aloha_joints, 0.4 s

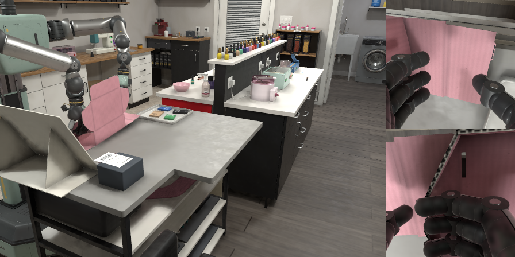R joints 95 21 -116 87 -66 6 64, 557 -122 41, 0 0 -100, -4 100 0, 17, tips 0 -51 142, 23 -19 116, 0 -17 120, -23 -20 113. L joints 100 50 -112 105 -62 9 56, 527 213 101, 4 -24 -97, 1 97 -24, 46, tips 0 33 145, 23 -31 147, 0 -30 147, -23 -31 147. Torso joints 732. Base. Camera 1583 -1079 588, -41 84 -36, 90 44 1
[1.747, 0.864, -1.957, 1.831, -1.073, 0.154, 0.970, 0.37, 0.000, 0.033, 0.145, 0.023, -0.031, 0.147, 0.000, -0.030, 0.147, -0.023, -0.031, 0.147, 1.660, 0.369, -2.026, 1.520, -1.155, 0.101, 1.119, 0.13, 0.000, -0.051, 0.142, 0.023, -0.019, 0.116, 0.000, -0.017, 0.120, -0.023, -0.020, 0.113, 0.732, 0.000, 0.000, 0.000]

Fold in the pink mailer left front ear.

[1.787, 0.570, -1.969, 1.734, -1.249, 0.130, 1.159, 0.29, 0.000, 0.028, 0.145, 0.023, -0.028, 0.146, 0.000, -0.027, 0.146, -0.023, -0.028, 0.146, 1.648, 0.368, -2.030, 1.514, -1.144, 0.098, 1.114, 0.13, 0.000, -0.052, 0.142, 0.023, -0.012, 0.124, 0.000, -0.017, 0.120, -0.023, -0.014, 0.121, 0.734, 0.000, 0.000, 0.000]
